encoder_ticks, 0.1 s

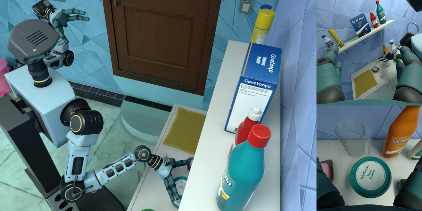R joints -37 4 30 134 -26 -62 146, 287 -550 1029, 34 -79 -50, -92 -40 0, 112, tips 19 -93 114, 19 93 114, -19 93 114, -19 -93 114. L joints 62 24 7 132 -71 84 -101, 277 83 1529, 7 -99 -7, -91 -4 -41, 112, tips 19 66 131, 19 -66 131, -19 -66 131, -19 66 131. Torso joints 850. Camera -195 -838 2024, 53 49 -70, 69 -73 1
1627,2095,2389,3572,1754,1338,3705,112,19,-93,114,19,93,114,-19,93,114,-19,-93,114,2752,2317,2127,3554,1241,3003,904,112,19,66,131,19,-66,131,-19,-66,131,-19,66,131,850

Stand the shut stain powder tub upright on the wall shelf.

1619,2074,2374,3550,1723,1370,3725,112,19,-81,122,19,81,121,-19,81,121,-19,-80,122,2751,2317,2127,3554,1241,3004,904,112,19,66,131,19,-66,131,-19,-66,131,-19,66,131,850
